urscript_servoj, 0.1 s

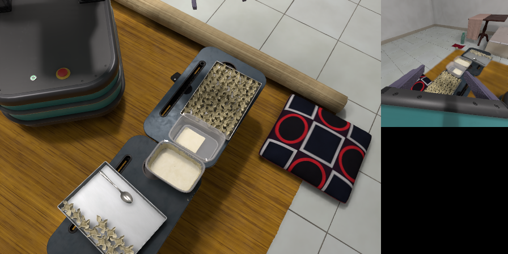R joints -94 82 49 -61 -91 -67, 248 555 559, 87 -3 -48, -14 -97 -20, 128. Torso joints 246. Camera 904 293 1197, -41 14 -90, 22 98 5
servoj([-1.6335, 1.4314, 0.049, -1.0563, -1.5870, -1.1709])
rq_move(0)
set_torso([0.246])

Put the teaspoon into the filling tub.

servoj([-1.6332, 1.4311, 0.049, -1.0573, -1.5869, -1.1711])
rq_move(80)
